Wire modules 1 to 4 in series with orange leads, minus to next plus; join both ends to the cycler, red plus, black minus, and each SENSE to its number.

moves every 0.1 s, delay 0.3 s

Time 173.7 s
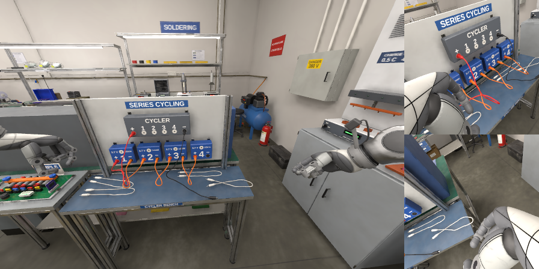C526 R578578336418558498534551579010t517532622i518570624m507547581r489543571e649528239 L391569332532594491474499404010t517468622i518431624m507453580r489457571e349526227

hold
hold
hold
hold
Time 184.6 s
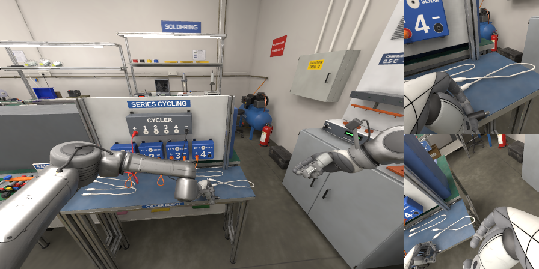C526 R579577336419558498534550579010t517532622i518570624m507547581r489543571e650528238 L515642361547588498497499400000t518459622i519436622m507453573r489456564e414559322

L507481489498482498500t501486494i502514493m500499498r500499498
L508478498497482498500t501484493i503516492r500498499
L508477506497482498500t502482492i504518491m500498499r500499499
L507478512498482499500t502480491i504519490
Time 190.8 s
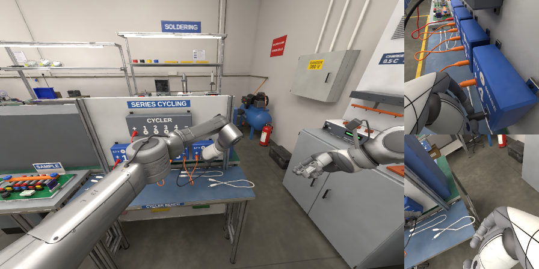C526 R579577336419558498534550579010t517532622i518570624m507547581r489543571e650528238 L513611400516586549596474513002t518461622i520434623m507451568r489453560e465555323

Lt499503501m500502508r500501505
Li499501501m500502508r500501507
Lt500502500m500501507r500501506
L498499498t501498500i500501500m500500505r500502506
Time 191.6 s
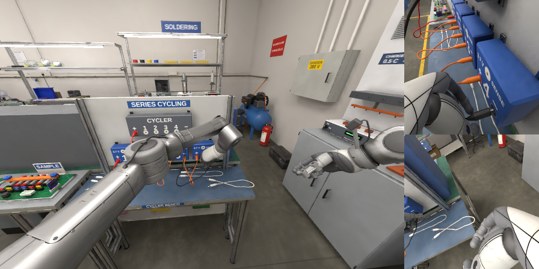C526 R579577336419558498534550579010t517532622i518570624m507547581r489543571e650528238 L513613397517587546596474513007t517466622i518432623m507453578r489456569e463556324

Lt501496500i501504500
Lt500498499i500502499
Lt501489495i502511494m500500498r500500498
L499498499t502482492i503517490m500500496r500500497
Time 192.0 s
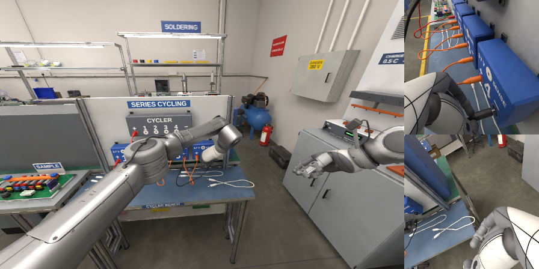C526 R579577336419558498534550579010t517532622i518570624m507547581r489543571e650528238 L513613397517588545596474514000t518461622i519436624m507453580r489456571e463556324

L499498500t502480491i504518489r500500497
L499497502t502478490i503521487m500500497r500500497
L499497503t503475487i504524484m500500497r500500497
L498498503t503472486i506526482m500500497r500500497
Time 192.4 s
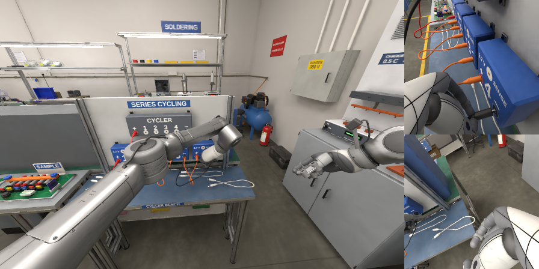C526 R579577336419558498534550579010t517532622i518570624m507547581r489543571e650528238 L513612397517588545596475514000t518458621i521439623m507453577r489456569e463556324

L498499504t504470484i507529480m500500497r500499497
L497499505t504470484i507529479m500500497r500499497
L497499506t504470484m500500497r500499497
L497499507t504471484m500500497r500499497
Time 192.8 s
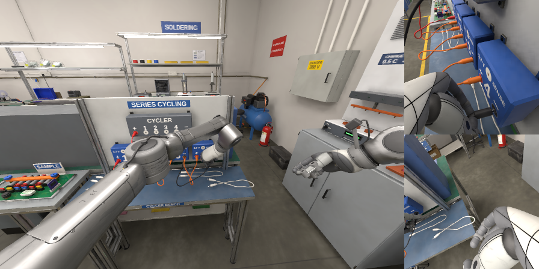C526 R579577336419558498534550579010t517532622i518570624m507547581r489543571e650528238 L513612397517588545596474514000t519456620i519439622m507453574r489456566e464555324

L497499507t504471484m500499497
L497499508t503471484r500499498
L497499506t504471484m500499499r500499499
L496498506t503471484
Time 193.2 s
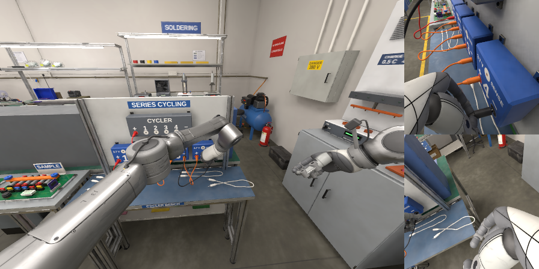C526 R579577336419558499534550579010t517532622i518570624m507547581r489543571e650528239 L513612399517588545596474513000t519456620i519439622m507453569r489455561e465555324

L495498507t503471484
L495498508t503471484
Lt503471484
Lt503471484
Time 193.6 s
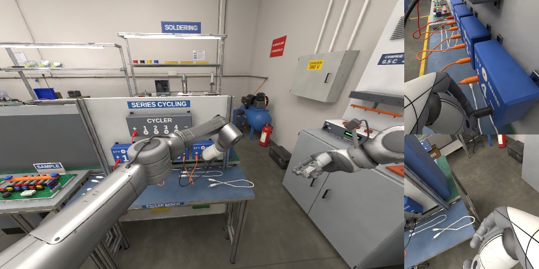C526 R579577336419558498534550579010t517532622i518570624m507547581r489543571e650528239 L513612399517588545596474514000t519456620i519438622m507452568r489454560e466555324

Lt503471484
Lt503471484
L496498506t503473486i506528481
L498499501t501485493i504518489m500501504r500501504
R496505503501500499500 L499499497t498503500i500501498m500500508r500503507
R488518510502498498500 L499499497t498512502i499492501m500501511r500502506
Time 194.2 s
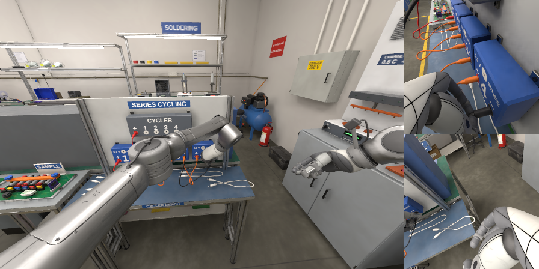C526 R579577336419558499534550579010t517532622i518570624m507547581r489543571e650528239 L513612400517588545596474514000t519456620i519438622m507452568r489454560e466555324

R480529512504497496500 L499498497t498513503i499491502r500501506
R473535505505497496500 L499497496t498511502i499492502m499501504r500500505
R468536495505497496500 L499494493t499504501i499497501m499500502
R465535489505497495500 L498489489t500499500i499500500
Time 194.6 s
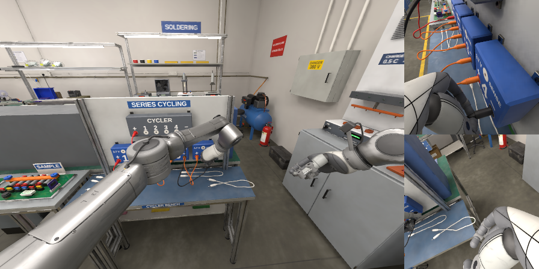C526 R577581338419559498534549580010t517532622i518570624m507547581r489543571e650528242 L513612398517587546596474514000t518460620i519437622m507453575r489456566e465555324

R463533487505497495500 L498483483500501500500i500501500
R461531486505497495500 L500475477501504498500t500499500
R461530487505497494500 L502470469502507497500e474475503
R460529488505497494500e482504555 L499470461502508496500e469467501
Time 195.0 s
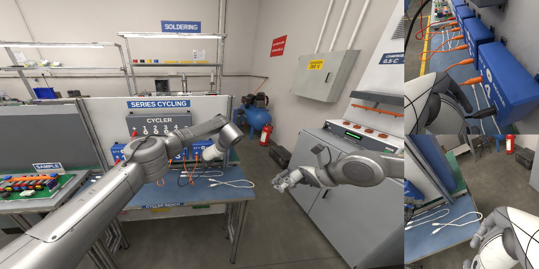C526 R564598338423564499533541585010t517532622i518570624m507547581r489543571e649528255 L513610395517587545596474513012t516469622i518429624m506453580r489456571e462554324

R459528490505497495500 L494472456501509496500e467464499
R457527493506497495500 L489475454501510496500e465463496
R456526496506497495500 L484477455501510496500e463473495
R455524500505498495500 L479478456501509496500e459483494
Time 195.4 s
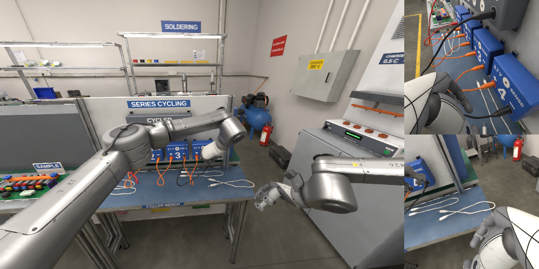C526 R547612332428570499530532590010t517532622i518570624m507547581r489543571e643529274 L514598383524585547595470504011t517468622i518430624m506453580r489456571e450544325

R455523504505498495500 L474480458500509496500e457487492
R455522507505497495500 L470481460501510496500
R456521512505497495500 L466482463501510496500
R456518518506497495500e452524537 L462484466501509497500
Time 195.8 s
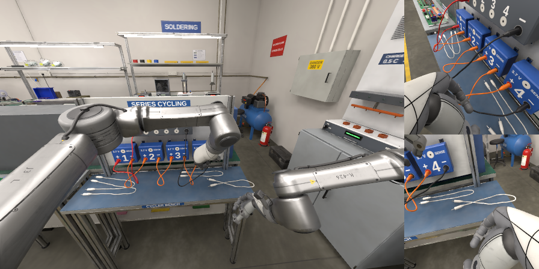C526 R529624331433574501528523593010t517532622i518570624m507547581r489543571e630540301 L508588364536581545593465489011t517468622i518430624m506453580r489456571e433531323

R458516523506497495500e452517532 L459485469501510497500
R461513528505497495500 L457486472501510496500
R464509533505497495500 L454488475501509496500
R468507538506497495500 L452491478502510496500
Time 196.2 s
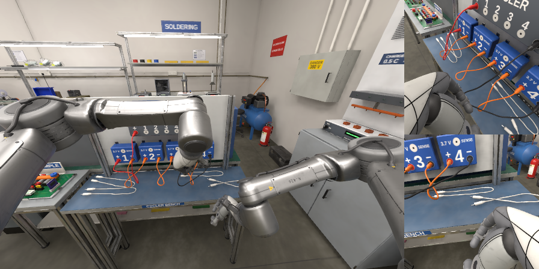C526 R507634338439579504523513596010t517532622i518570624m507547581r489543571e605553323 L492579346548577541588460473011t517468622i518430624m506453580r489456571e405525314

R472504541506497495500 L451493481502510496500e435515451
R475501543505498495500 L450494483502509496500
R478499546505498496500e470495510 L449496486502509496500
R482498547506497496500e472493507 L450498488502510496500
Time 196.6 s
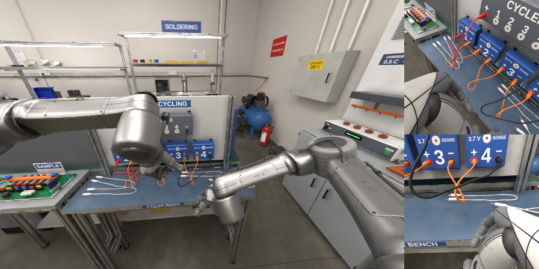C526 R494639351443582507519505598010t517532622i518570624m507547581r489543571e593556329 L476575337557573536581456461011t517468622i518430624m506453580r489456571e385526302

R486496548506497496500 L450499490502510496500
R490494549505497496500 L450501491502510496500e470498417
R493495548505497496500 L450504492502510496500
R497495543505498496500 L450506493502509496500
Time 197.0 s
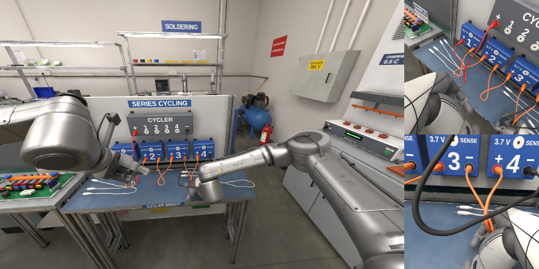C526 R484639371449585511515497599010t517532622i518570624m507547581r489543571e580553333 L454573330567569530572453449011t517468622i518430624m506453580r489456571e360531272

R500496532503499498500 L449507493502509496500
R502497516 L450506491503510496500
R503498504501500500500 L453504490503509497500
R502498500 L459500488503507498500
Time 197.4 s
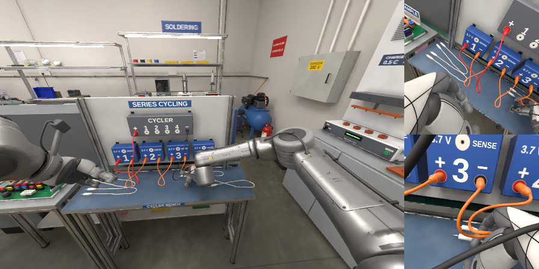C526 R479638391454588514510489599010t517532622i518570624m507547581r489543571e571552335 L432576327574563521560450437011t517468622i518430624m506453580r489456571e351529237

L470497488502505498500
L486497493
hold
hold
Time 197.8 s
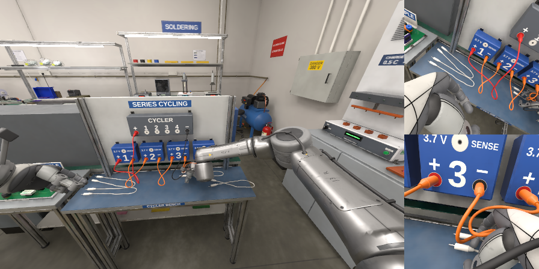C526 R479638395454588515509488599010t517532622i518570624m507547581r489543571e570552335 L409577322580559513548450428011t517468622i518430624m506453580r489456571e355520213

L502499499
hold
hold
L503499498
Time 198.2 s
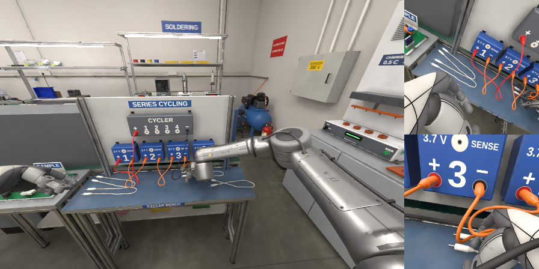C526 R479638395454588515509488599010t517532622i518570624m507547581r489543571e570552335 L407577321580558512547450427011t517468622i518430624m506453580r489456571e355520212

R502499498
L503499499
L502499499
hold
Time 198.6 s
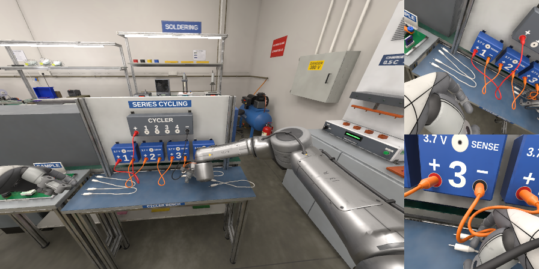C526 R479638395454588515509488599010t517532622i518570624m507547581r489543571e570552335 L408577321581558512547450427011t517468622i518430624m506453580r489456571e355520213

hold
R498501505500501500500
R493505513501503500500
R491508515499503499500
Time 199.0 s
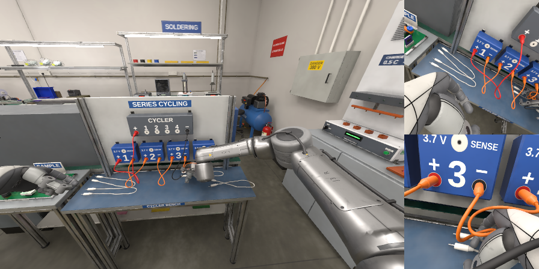C526 R480638395454588515509488599010t517532622i518570624m507547581r489543571e570552335 L408577321581558512547450427011t517468622i518430624m506453580r489456571e355520213

R494507512496501500500
R497506507493500501500
R500509503491500502500
R501507501493500501500
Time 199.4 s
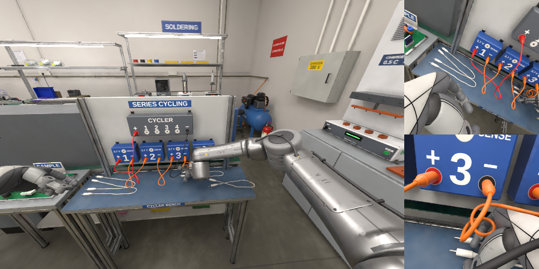C526 R477641401455588515512490599010t517532622i518570624m507547581r489543571e564555336 L408577321581558512547450427011t517468622i518430624m506453580r489456571e356520213

R502504499496500501500
R501504499i499501501
R501504499499500500500
hold
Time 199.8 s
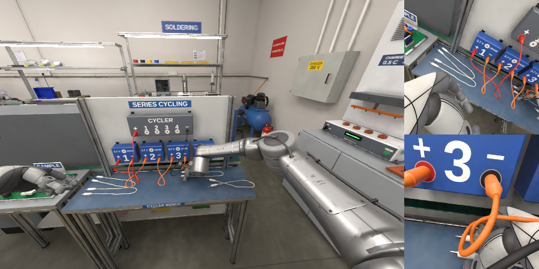C526 R476643402454588507513499599010t517532622i519569623m507547581r489543571e562556336 L408577321580558512547450427011t517468622i518430624m506453580r489456571e355520213

hold
Rt500501500i498502502
R501507498t501504500i500498501
R501509498t501505500i500496501
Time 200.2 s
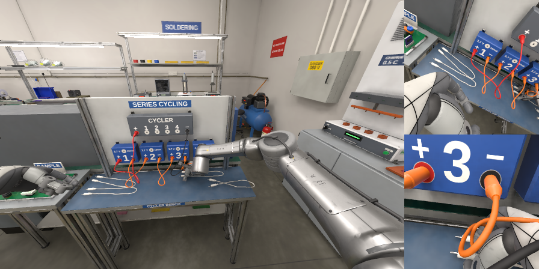C526 R476643403454588507513499599009t517532622i519568623m507547581r489543571e562556336 L408577321581558512547450427011t517468622i518430624m506453580r489456571e355520213

R502510497t501505500
Rt501505500i500497501
R500509497t501505500i500498501
Rt500501499i499502501
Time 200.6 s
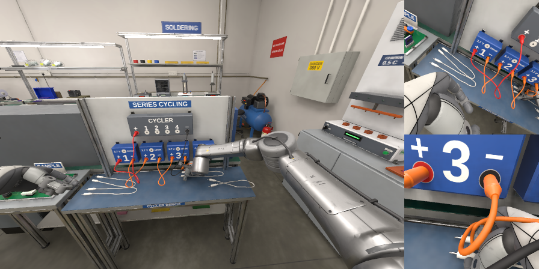C526 R476643403454588508513498599002t517536622i519563623m507547581r489543571e561557337 L408577321580558512547450427011t517468622i518430624m506453580r489456571e355520214

Rt501506498i500498500m500500498r500500499
Rr500500498
R500502497497499500500t501507498m500500497
R499496495496500499500t501507498i500497499r500500498
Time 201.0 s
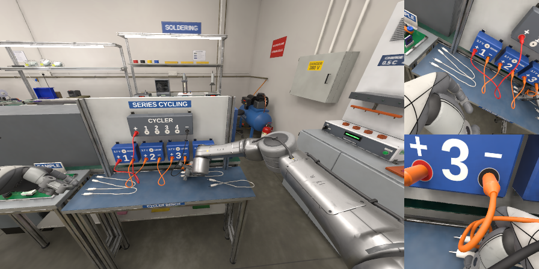C526 R476643403454588508513498599000t518538622i520561622m507547580r489543571e561557337 L408577321580558512547450427011t517468622i518430624m506453580r489456571e355520214

R498493482496503496500t501507498i501495498m500500498
R498490466496506493500t501508497i501493497m500500498r500501498
R498484455497510491500
R498480450497512491500t501509497i501492496e481471498
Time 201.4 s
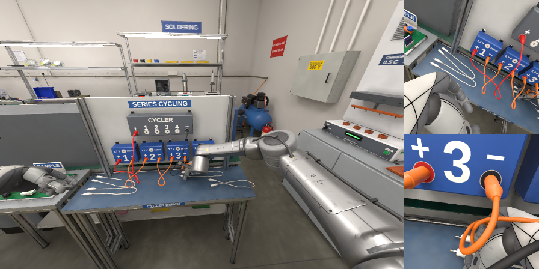C526 R476642401455589506514500599000t518540622i519561623m507547577r489544569e562555335 L408577321581558512547450427011t517468622i518430624m506453580r489456571e355520213

R497476451497514492500t501510496i502491495m500500499r500500499
R496473454497515494500t501511496i502490495
R496470456497516497500t501512496i502489495m500500499
R497468456497516500500t501512495i501488494r500500499
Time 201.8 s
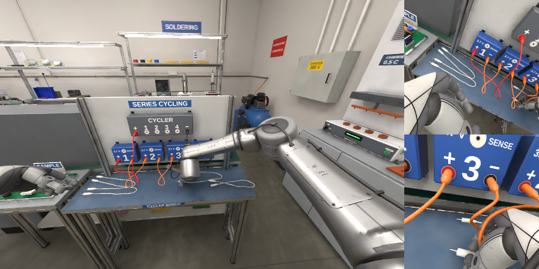C526 R475634380468594509533502595000t518540622i519561623m507547576r489544567e556541335 L408576321581558512547450427011t517468622i518430624m506453580r489456571e355520213

R498467456498515502500t501513495i502487494m500500499
R499467457498515504500t502514494i503486493
R499466458498515505500t502515493i503485492
R499465460499515506500t502516493i502484491m500500499r500500499
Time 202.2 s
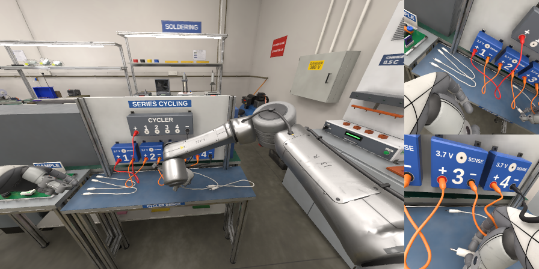C526 R474621361470595513554506584000t518541623i519562624m507547574r489544566e550531333 L408577321581558512547450427011t517468622i518430624m506453580r489456571e356520213

R498463462499516506500t502517493
R498463462499516506500t502518492i502483490
R498462462500516507500t502518492i501482489m500501499
R497461463500516507500t502518492i501481489r500501499
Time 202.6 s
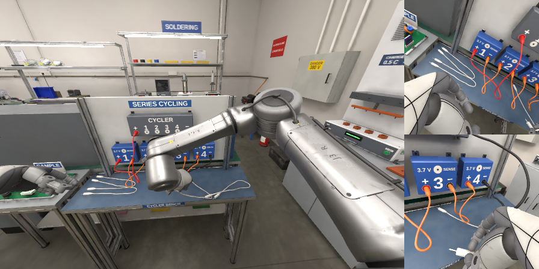C526 R473608347465592518569512572000t518541622i521562624m507547574r489544565e549524331 L408577321581558512547450427011t517468622i518430624m506453580r489456571e355520213

R497461466500516507500t502519491i502480488e488478489
R496462473500516507500t502520490m500500499e490479489
R495466492499516508500t502522489e496486492
R493471514499516507500t503522489i505479487r500500499
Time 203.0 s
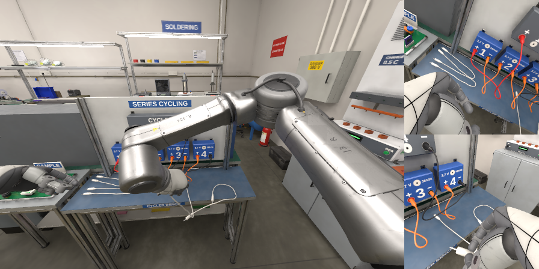C526 R471590330461588527584521551000t518541623i519561624m507548572r489545564e543513326 L408577321581558512547450427011t517468622i518430624m506453580r489456571e355520213

R493479534498513506500t503523488m500500499
R493486545498511505500t503524488i505478486
R493490549499509504500t503524487i505477485
R493491548499508504500t503525487
